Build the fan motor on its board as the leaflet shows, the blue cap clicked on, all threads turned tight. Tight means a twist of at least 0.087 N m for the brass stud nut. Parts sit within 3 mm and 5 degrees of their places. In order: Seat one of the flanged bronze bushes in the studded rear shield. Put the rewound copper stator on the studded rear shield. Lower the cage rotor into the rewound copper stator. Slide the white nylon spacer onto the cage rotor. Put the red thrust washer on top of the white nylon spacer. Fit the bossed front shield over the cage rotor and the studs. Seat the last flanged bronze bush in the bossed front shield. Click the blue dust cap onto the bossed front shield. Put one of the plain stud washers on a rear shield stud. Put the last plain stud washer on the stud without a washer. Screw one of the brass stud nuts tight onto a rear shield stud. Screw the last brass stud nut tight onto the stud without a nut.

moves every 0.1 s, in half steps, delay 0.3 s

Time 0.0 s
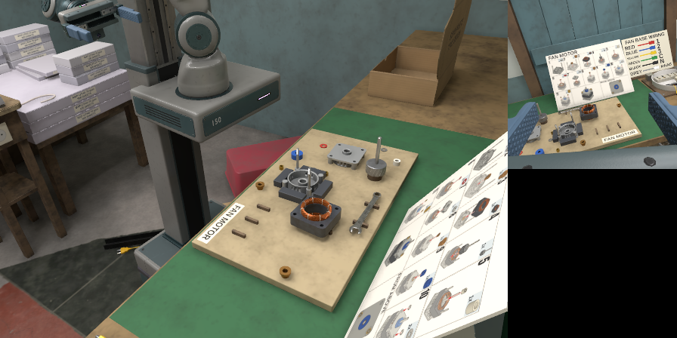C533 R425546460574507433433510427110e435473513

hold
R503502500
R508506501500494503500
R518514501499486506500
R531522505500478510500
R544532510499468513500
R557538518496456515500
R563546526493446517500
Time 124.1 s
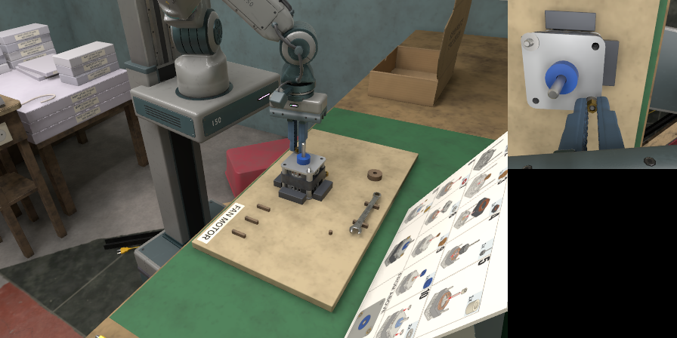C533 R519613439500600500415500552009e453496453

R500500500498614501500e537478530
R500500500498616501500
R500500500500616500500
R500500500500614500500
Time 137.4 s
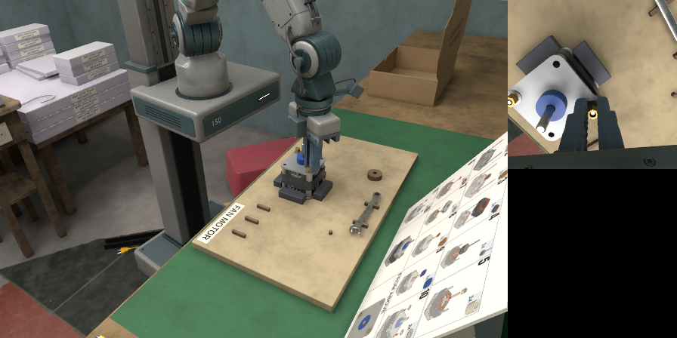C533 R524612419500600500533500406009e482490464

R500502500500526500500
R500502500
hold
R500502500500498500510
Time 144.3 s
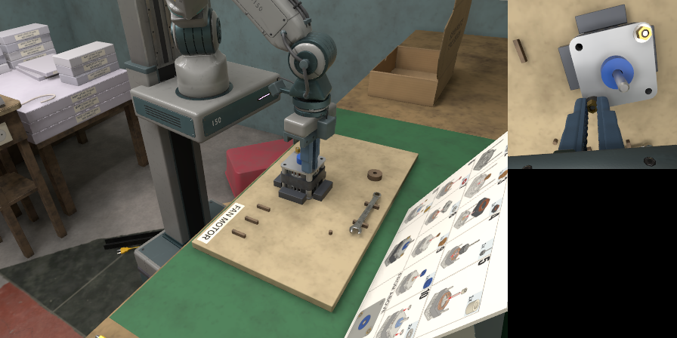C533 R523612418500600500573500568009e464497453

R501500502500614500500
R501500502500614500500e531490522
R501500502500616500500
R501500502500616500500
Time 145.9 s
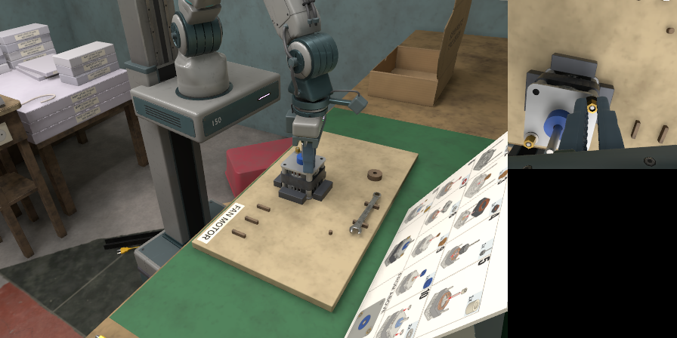C533 R523612418500600500471500404009e486490467

R498500501500410500500e471502481
R499500498500390500500
R499500498500386500500
R500500500500384500500
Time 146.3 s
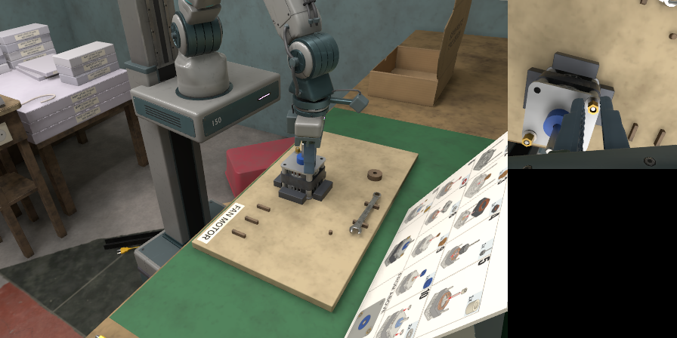C533 R523612419500600500484500401015e486490467

R501500502500384500500e464508477
R500500500500386500500
R500500500502386499500
R500500500502386499500
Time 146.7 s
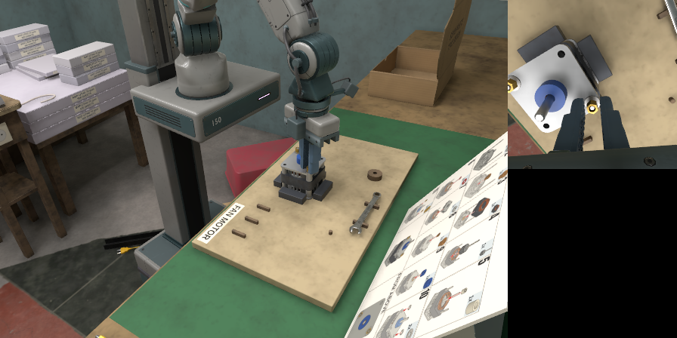C533 R523612418500600500561500421015e479491463

R500500500500384500500e464514474
R500500500500384500500
R500500500500386500500
R500500500500386500500e462520475
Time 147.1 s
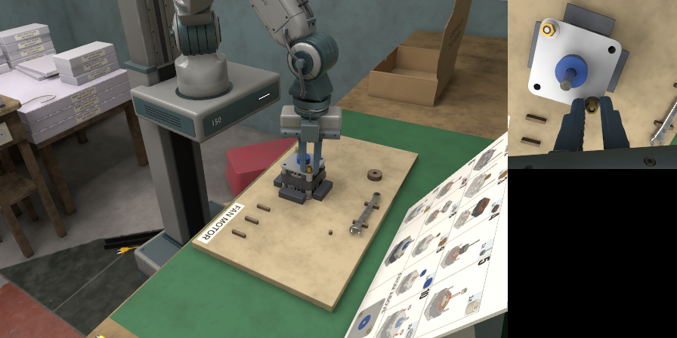C533 R523612418500600500600500492015e472493458

R500500500500384500500
R499500498500384500500
R500500500502386499500
R501500502502386499500e463530473
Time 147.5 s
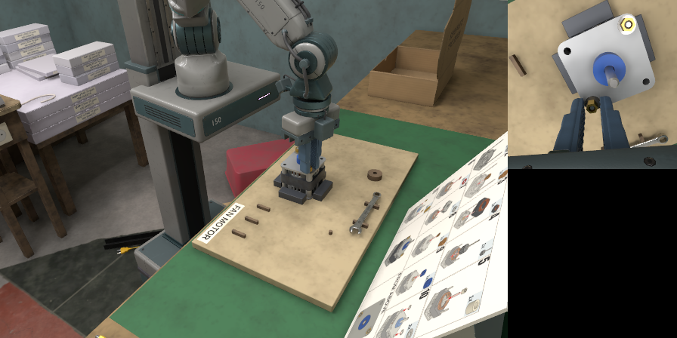C533 R523612418499600500572500569015e464497452

R500500500500386500500
R500500500500384500500e466534473
R500500500500384500500
R499502498499386498500
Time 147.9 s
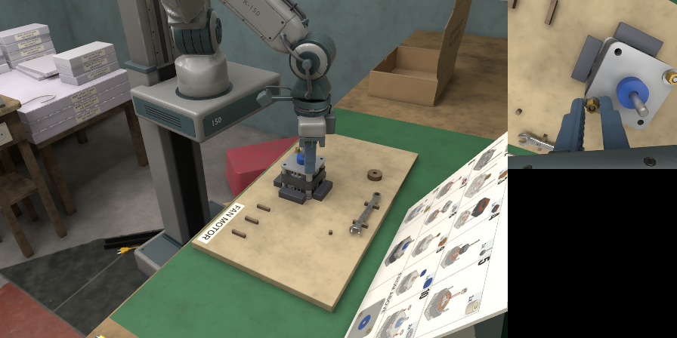C533 R523612418500600501497499600015e457502447

R500502500499386498500e469536478
R500500503500384500500
R498500501500384500500e474540477
R500500500500386500500
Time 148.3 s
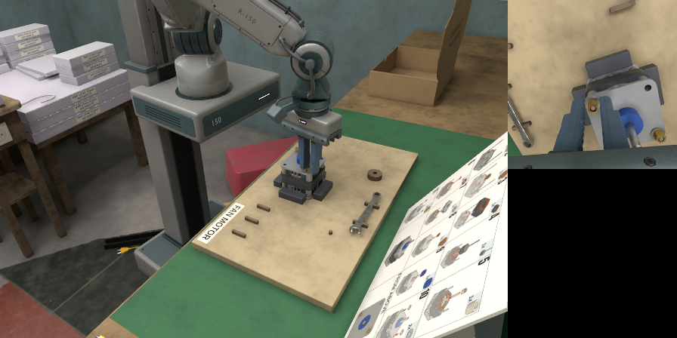C533 R523612418500600500424499565015e450509442

R500500500500386500500e479540481
R500500500500384500500
R500500500500384500500
R500500500500386500500e484536485
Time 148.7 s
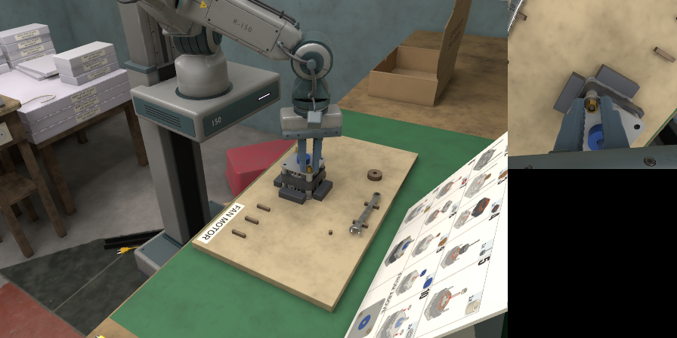C533 R522613419500600500401500487015e445517437

R501500502500394500500
R500500500500432500500
R500500500500472500500
hold
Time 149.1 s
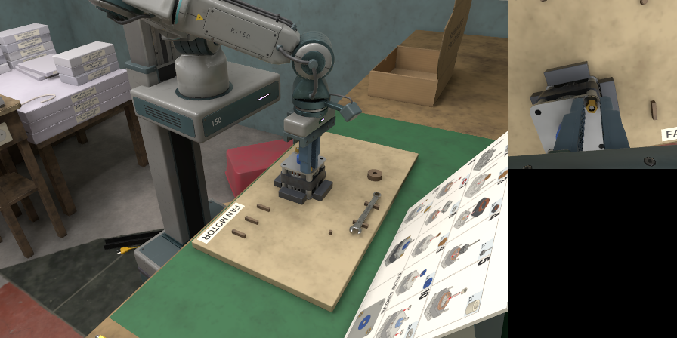C533 R523612419499600500443500418015e441525434

hold
R500500500500502500485
hold
hold
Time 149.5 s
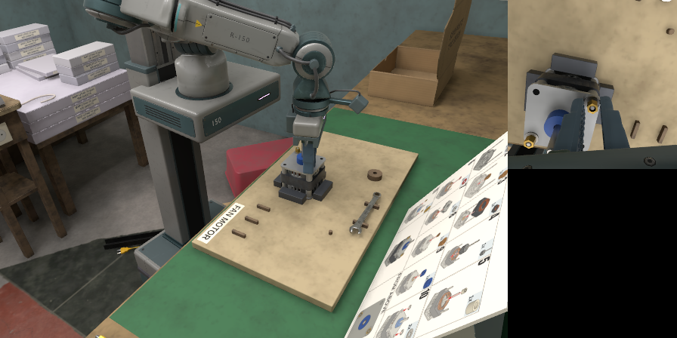C533 R523613419499600500472500404015e440527433

hold
R500500500500508500500
R500500500500546500500e502492503
R500500500500588500500
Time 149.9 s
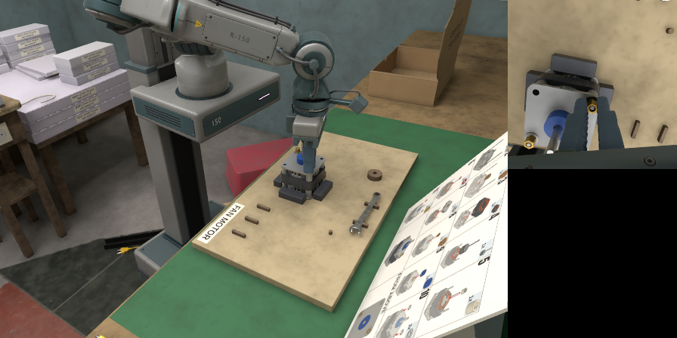C533 R523613419499600501471500404009e440527433

R500500500500610500500
R500500500500614500500e515464514
R500500500500616500500
R500500500500616500500
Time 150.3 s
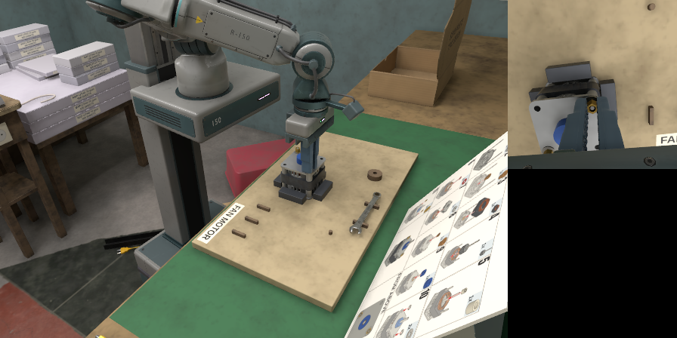C533 R523613419499600501434500425009e441525434

R500500500501616502500e523466518
R500500500501614502500
R500500500500614500500e524466520
R500500500498616501500
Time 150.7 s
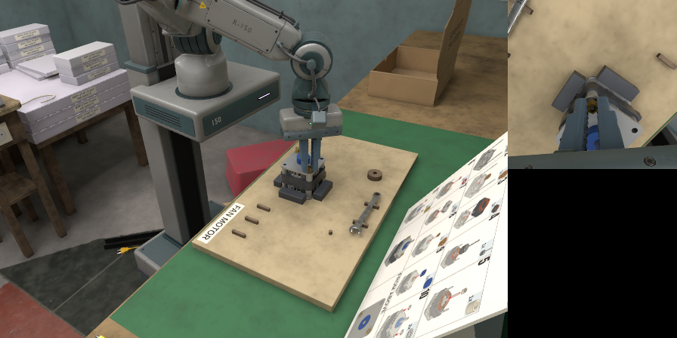C533 R523613419500600500400500499009e445517437

R500500500501616502500
R500500500501616502500e529468523
R500500500500614500500
R500500500500614500500
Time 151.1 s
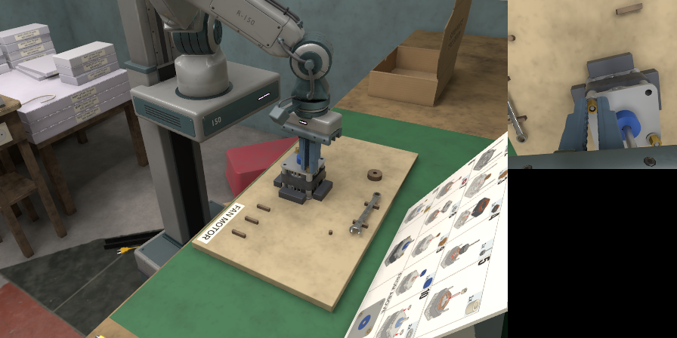C533 R523613418500600500432500573009e450509442

R500500500501616502500e535472524
R500500500501616502500
R500500500501614502500e534476522
R500500500500614503500
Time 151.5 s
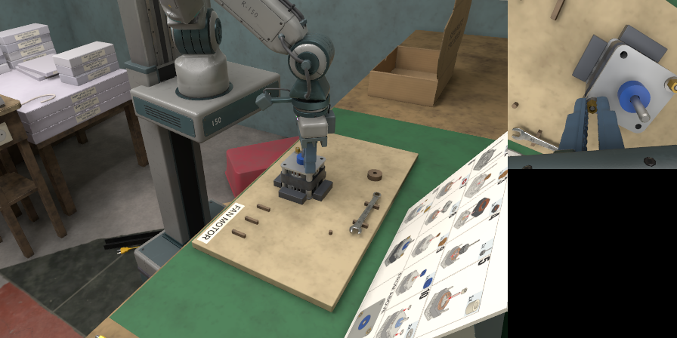C533 R523612418500600500509500600009e457502447

R500500500501616502500
R500500500500616500500e532482524
R500500500500614500500
R500500500500614500500
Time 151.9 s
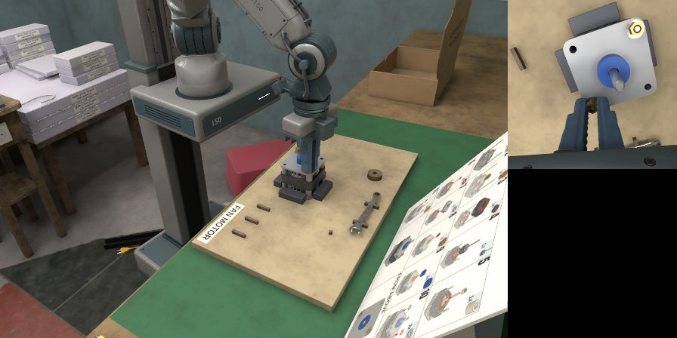C533 R523612418500600500580500560009e464497452

R500500500500616500500
R500500500501616502500e532490521
R500500500501614502500
R500500500500614500500
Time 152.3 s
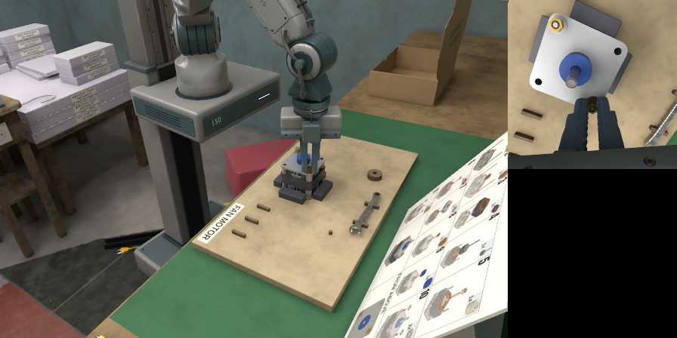C533 R523612418500600500598500481009e471493457

R500500500498616501500e531492522
R500500500500616503500
R500500500501614502500
R500500500500606500500
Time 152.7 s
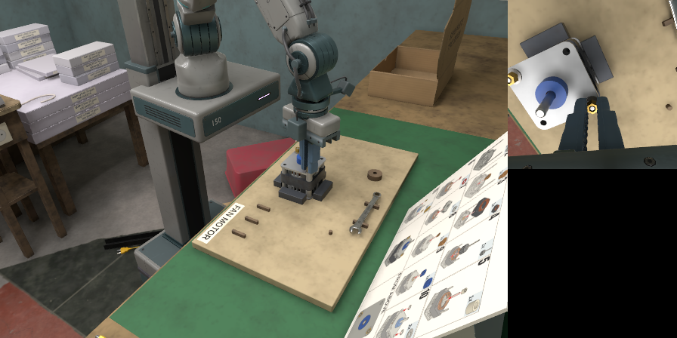C533 R523612418501600500551500414009e478491462

R500500500500568500500
R500500500500526500500
hold
hold
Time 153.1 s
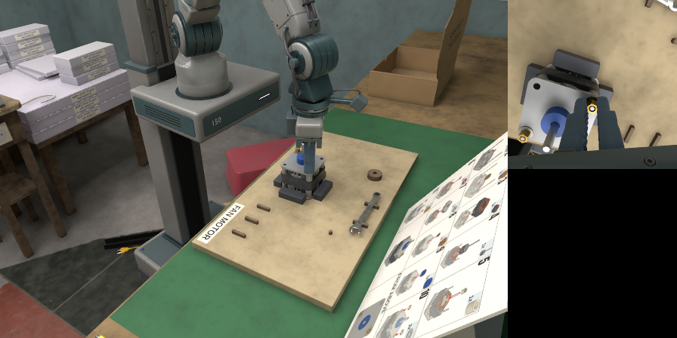C533 R523612418500600500476500403009e485490466

R500500500500500500510
R500500500500500500506
hold
hold
hold
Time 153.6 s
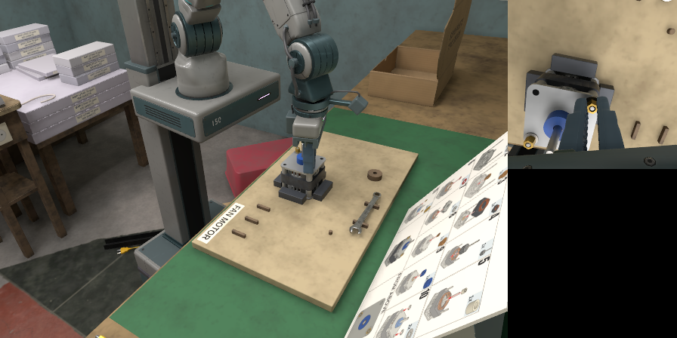C533 R523612418500600500471500404011e486490467

hold
hold
hold
R500500500500492500500
R500500500500454500500
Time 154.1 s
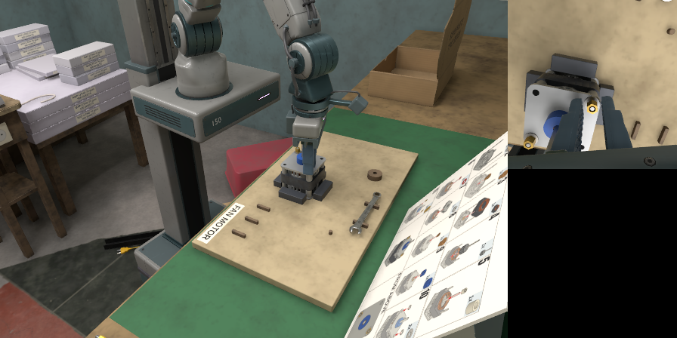C533 R523612418500600500471500404015e486490467

R500500500500412500500e471502481
R500500500500390500500
R500500500500384500500
R500500500500384500500
